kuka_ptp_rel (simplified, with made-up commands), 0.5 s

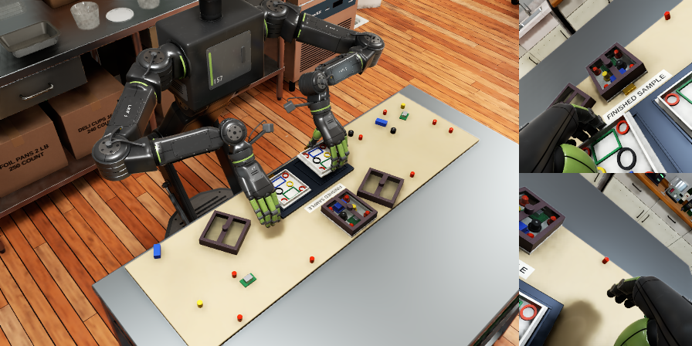R joints 78 54 -80 123 -131 83 -107, 471 -194 81, -1 0 -100, 100 -6 -1, 96, tips 15 -16 121, 21 109 122, 4 110 124, -13 110 120, -28 108 100. L joints 74 38 -81 125 46 -89 82, 435 80 63, -5 -5 -100, -100 5 5, 94, tips 15 12 123, 21 -97 125, 4 -98 125, -13 -98 121, -27 -91 108. Torso joints 441. Base. Camera 1146 -780 1122, -53 45 -72, 65 76 0

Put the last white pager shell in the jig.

R: PTP_REL {A1 -0.04, A2 0.01, A3 -0.01, A4 0.01, A5 -0.05, A6 -0.02, A7 0.02}
L: PTP_REL {A1 -1.17, A2 -2.18, A3 -1.04, A4 -0.52, A5 -2.34, A6 -1.69, A7 3.11}
L: GRIP(79.4)
